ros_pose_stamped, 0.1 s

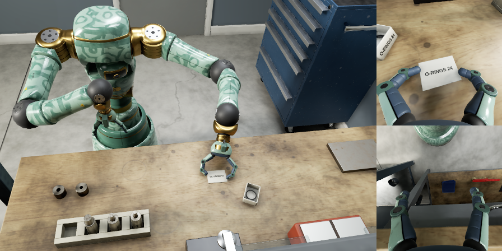R 357 7 870, 0 0 -100, 0 100 0, 83, tips 0 -50 96, 0 49 97. L 581 300 903, 75 -26 -61, -33 -94 0, 49, tips 0 31 88, 0 -29 87. Camera 987 134 1585, -66 13 -74, 15 99 4
right_pose: {position: {x: 0.3571, y: 0.0066, z: 0.8698}, orientation: {x: 0.000, y: -1.000, z: 0.001, w: 0.000}}
right_gripper: {position: 0.0832}
right_thumb: {thumb_x: 0.0000, thumb_y: -0.0495, thumb_z: 0.0964}
right_index: {index_x: 0.0000, index_y: 0.0490, index_z: 0.0969}
left_pose: {position: {x: 0.5813, y: 0.3000, z: 0.9032}, orientation: {x: 0.883, y: -0.149, z: 0.438, w: 0.075}}
left_gripper: {position: 0.0491}
left_thumb: {thumb_x: 0.0000, thumb_y: 0.0308, thumb_z: 0.0876}
left_index: {index_x: 0.0000, index_y: -0.0292, index_z: 0.0871}

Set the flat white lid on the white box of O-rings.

right_pose: {position: {x: 0.3573, y: 0.0065, z: 0.8696}, orientation: {x: 0.000, y: -1.000, z: 0.001, w: 0.000}}
left_pose: {position: {x: 0.5817, y: 0.2997, z: 0.9016}, orientation: {x: 0.884, y: -0.150, z: 0.436, w: 0.074}}
left_gripper: {position: 0.0334}
left_thumb: {thumb_x: 0.0000, thumb_y: 0.0286, thumb_z: 0.0896}
left_index: {index_x: 0.0000, index_y: -0.0229, index_z: 0.0860}
